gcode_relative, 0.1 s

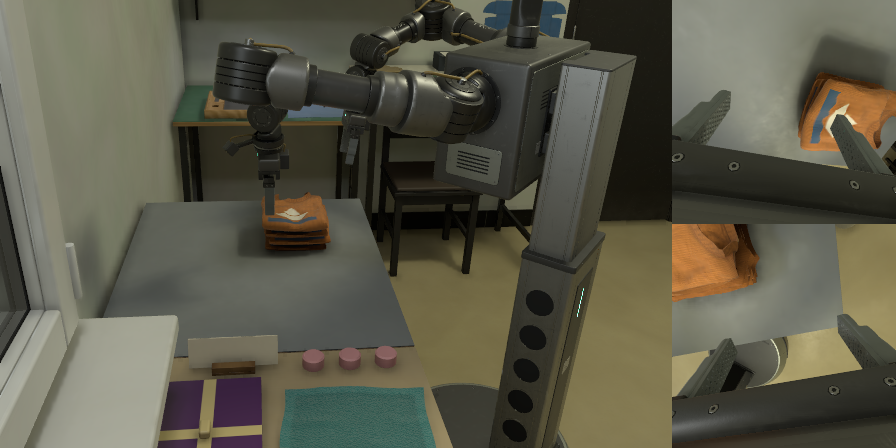R 529 -65 182, 9 15 -98, 69 -72 -5, 108. L 465 325 196, 8 -8 -99, 68 -72 12, 108. Base. Camera -447 1311 770, 53 -73 -43, -80 -60 3

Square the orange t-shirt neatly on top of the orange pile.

T2 G91 G1 X-5.7 Y6.9 Z0.2
